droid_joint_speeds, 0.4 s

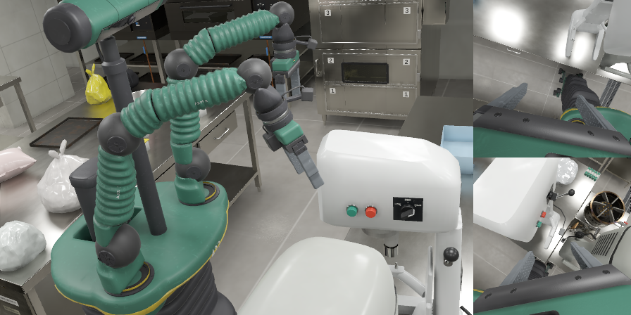R joints -4 10 22 71 -5 79 -17, 503 -18 1525, 32 13 -94, 65 -75 11, 82. L joints 32 -2 -5 83 0 99 -37, 323 396 1515, 0 0 -100, 0 -100 0, 110. Torso joints 886. Base. Camera 829 -951 2117, -42 78 -47, 91 40 -15

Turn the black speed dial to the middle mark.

[0.19, 0.07, 0.03, 0.16, 0.22, -0.49, -0.84, 0.33, 0.00, 0.00, 0.00, 0.00, 0.00, 0.00, 0.00, 0.00, 0.000, 0.000, 0.000, 0.000]
